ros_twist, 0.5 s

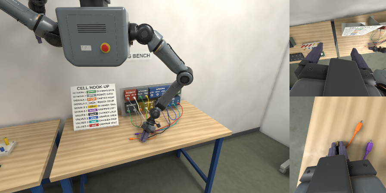R 33 -232 18, -35 40 -85, 74 67 0, 13. L 243 438 685, 10 -2 -99, 2 -100 2, 94. Base. Camera -850 -263 714, 93 2 -38, 2 -100 0

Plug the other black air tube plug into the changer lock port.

right_twist: {linear: {x: 0.013, y: -0.013, z: 0.041}, angular: {x: 0.00, y: 0.00, z: -0.12}}
right_gripper: {position: 0.000}
left_twist: {linear: {x: 0.000, y: 0.000, z: 0.000}, angular: {x: 0.00, y: 0.00, z: 0.00}}
left_gripper: {position: 0.094}
cmd_vel: {linear: {x: 0.000, y: 0.000}, angular: {z: 0.000}}
